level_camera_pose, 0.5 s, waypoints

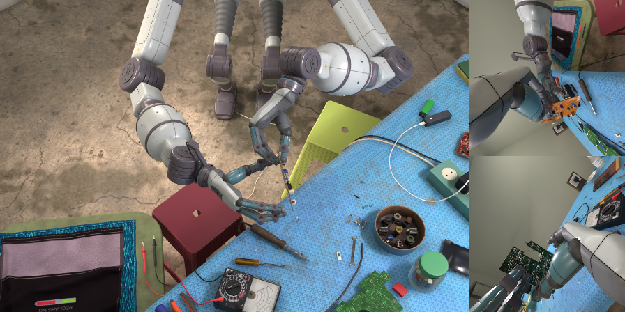R 102 1225 744, 99 -6 16, 16 8 -98, 119, tips 21 -14 152, 30 130 153, 6 131 154. L 113 1179 803, 24 41 -88, 97 -19 17, 0, tips 21 -48 152, 28 -64 154, 5 -64 154. Camera 1397, 0 83 56, 100 0 0
R526806436599494516516508402119t500500500i500500500m500500500 L528795451524541412597481517000t500500500i500500500m500500500

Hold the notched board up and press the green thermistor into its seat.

R526806436599494516516508402093i493500499m501436468 Lt504472488i500519491m502509496
